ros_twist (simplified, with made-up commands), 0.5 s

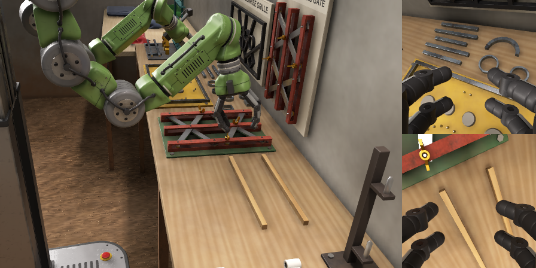R 527 -202 975, 22 -16 -96, 87 -42 27, 59, tips 18 -39 147, 18 36 147, -18 36 147, -18 -36 147. L 531 362 1040, 62 45 -64, 32 -89 -31, 36, tips 18 26 147, 18 -26 147, -18 -26 147, -18 26 146. Base. Camera 131 -1098 1447, 27 84 -46, 96 -28 5

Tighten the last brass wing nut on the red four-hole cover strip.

right_twist: {linear: {x: 0.010, y: -0.199, z: 0.085}, angular: {x: -0.47, y: -0.57, z: 0.10}}
right_gripper: {position: 0.070}
right_thumb: {thumb_x: 0.002, thumb_y: 0.003, thumb_z: 0.000}
right_index: {index_x: 0.000, index_y: 0.000, index_z: 0.000}
right_middle: {middle_x: 0.000, middle_y: 0.000, middle_z: 0.000}
right_ring: {ring_x: 0.000, ring_y: 0.000, ring_z: 0.000}
left_twist: {linear: {x: 0.000, y: 0.000, z: 0.000}, angular: {x: 0.00, y: 0.00, z: 0.00}}
left_gripper: {position: 0.036}
left_thumb: {thumb_x: 0.000, thumb_y: 0.000, thumb_z: 0.000}
left_index: {index_x: 0.000, index_y: 0.000, index_z: 0.000}
left_middle: {middle_x: 0.000, middle_y: 0.000, middle_z: 0.000}
left_ring: {ring_x: 0.000, ring_y: 0.000, ring_z: 0.000}
cmd_vel: {linear: {x: 0.000, y: 0.000}, angular: {z: 0.000}}
